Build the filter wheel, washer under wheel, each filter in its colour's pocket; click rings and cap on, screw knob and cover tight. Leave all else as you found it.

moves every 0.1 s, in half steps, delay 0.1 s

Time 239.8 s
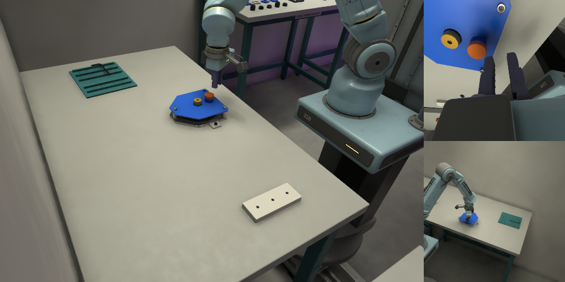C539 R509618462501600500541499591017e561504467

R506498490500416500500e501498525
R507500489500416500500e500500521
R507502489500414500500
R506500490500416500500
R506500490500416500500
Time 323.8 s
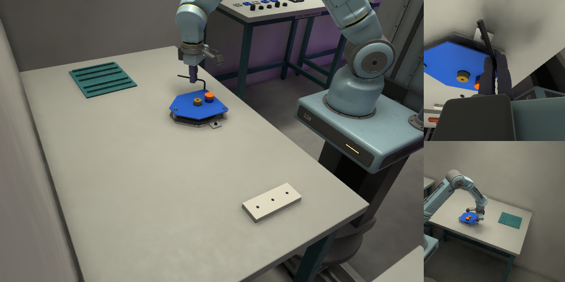C539 R492621475503600498537501593004e549514476

R515502522501576497500e506494494
R518502520501576497500
R523502519501578497500
R522502515501570497500
R522502510498560497500
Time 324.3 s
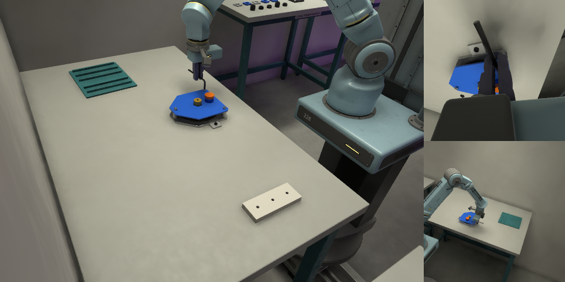C539 R495621480500600497586501551005e551512473

R518502508498538497500
hold
hold
R516502504500526496500
R522502506500544496500
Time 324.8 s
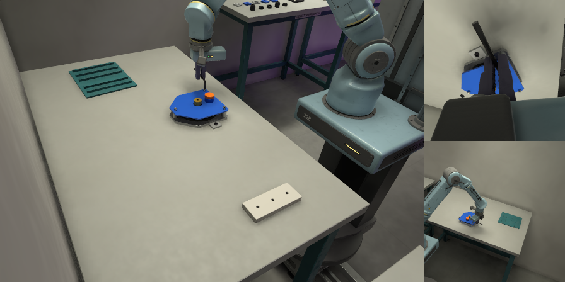C539 R497621481499600497597502526005e552511471

R525502504498550497500
R524502502498548497500
R522502501498534497500
hold
hold
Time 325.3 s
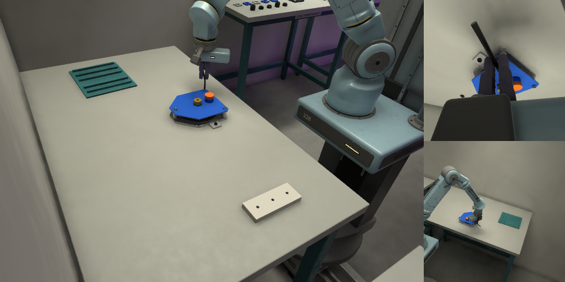C539 R500621482498600497600502495006e554510468

hold
R508504498498492497500
R503504498498476497500
R499504498498472497500
R495502499499476498500
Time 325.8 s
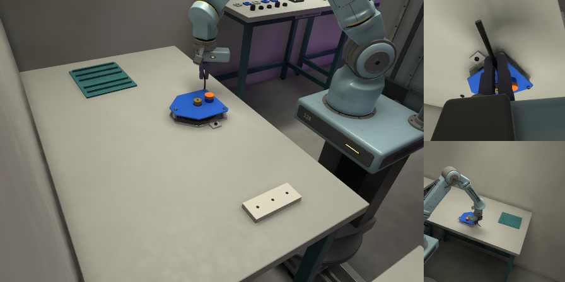C539 R500621482499600496600501507004e553510469

R495494499500486500500
R498488497500490500500
R504480491500472500500
R510480485500450500500
R515484482500434500500
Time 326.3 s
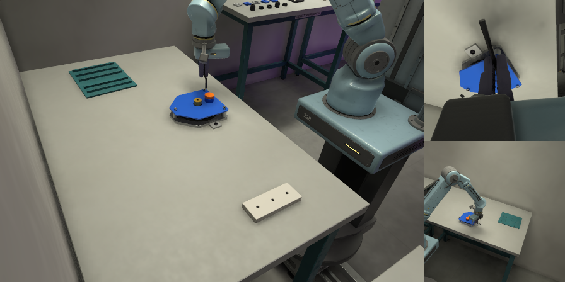C539 R500618481501600496596500529003e554509470

R518490478500422500500
R517494477500418500500
R517494477500418500500
R519496477500418500500
R519496477500418500500e513492518
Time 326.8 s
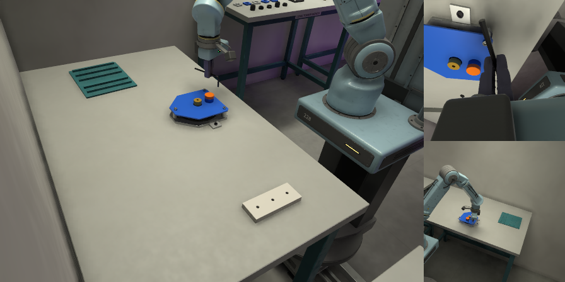C539 R504616475503600498558500581003e558506473

R518496478500418500500
R518496478499420498500
R517498477499418498500
R517498477498418501500
R518500478498420501500
